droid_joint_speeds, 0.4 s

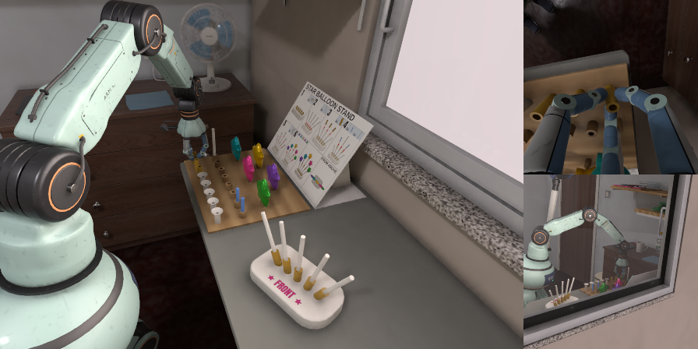R joints -27 49 78 -6 45 11, 513 271 42, 1 0 -100, 95 33 0, 12, tips 0 -14 146, 13 7 146, -12 7 147. Torso joints 258. Base. Camera -148 -546 652, 66 51 -56, 62 -78 3

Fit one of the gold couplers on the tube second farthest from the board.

[0.00, -0.02, 0.01, 0.00, 0.01, 0.00, 1.00, 0.000, 0.000, 0.000, 0.000, 0.000, 0.000, 0.000, 0.000, 0.000, 0.000, 0.000, 0.000, 0.000]
